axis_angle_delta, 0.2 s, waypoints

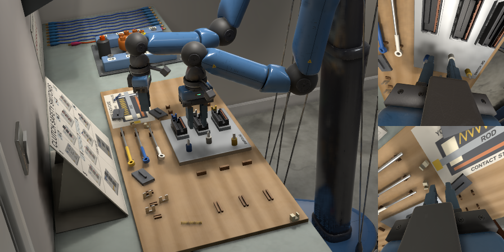R 556 -109 75, 0 0 -100, -32 -95 0, 22. L 435 116 101, 4 -1 -100, -100 -3 -4, 32. Base. Camera 754 1454 890, -19 -84 -50, -96 26 -8

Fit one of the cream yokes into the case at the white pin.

right position: 0.7 3.5 -1.4; rotation: 0.07 -0.07 -1.00 5.0
left position: -2.0 6.3 -0.4; rotation: 0.32 0.32 0.89 1.1; gripper: 3.1
base: 0.0 0.0 0.0
